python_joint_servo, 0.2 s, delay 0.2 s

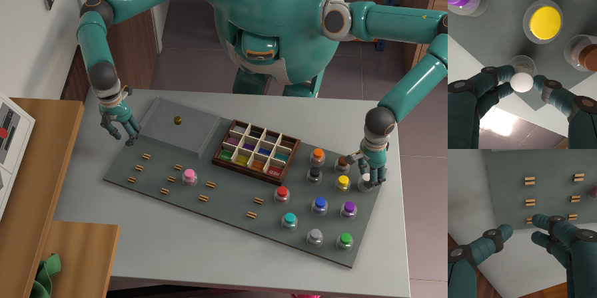R joints 104 55 -61 76 93 -98 -48, 596 -179 145, -1 8 -100, -5 100 8, 21, tips 0 -20 145, 12 19 146, -12 18 146. L joints 59 116 -54 119 -77 65 -106, 368 451 57, 0 0 -100, -66 -75 0, 21, tips 0 21 146, 12 -17 147, -12 -17 147. Torso joints 406. Base. Camera 1479 630 1577, -53 -30 -79, -45 89 -3
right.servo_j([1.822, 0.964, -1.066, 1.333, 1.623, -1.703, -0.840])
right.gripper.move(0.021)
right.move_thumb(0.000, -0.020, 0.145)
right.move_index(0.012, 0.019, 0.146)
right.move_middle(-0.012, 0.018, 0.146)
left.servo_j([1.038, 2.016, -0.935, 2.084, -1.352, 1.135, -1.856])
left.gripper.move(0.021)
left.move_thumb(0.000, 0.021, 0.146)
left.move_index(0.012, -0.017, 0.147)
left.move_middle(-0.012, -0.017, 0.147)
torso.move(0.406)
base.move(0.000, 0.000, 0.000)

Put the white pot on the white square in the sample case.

right.gripper.move(0.022)
right.move_thumb(0.000, -0.021, 0.145)
right.move_middle(-0.012, 0.019, 0.146)
left.servo_j([1.045, 2.025, -0.928, 2.086, -1.339, 1.146, -1.861])
left.gripper.move(0.004)
left.move_thumb(0.000, 0.010, 0.142)
left.move_index(0.012, -0.009, 0.144)
left.move_middle(-0.012, -0.010, 0.144)
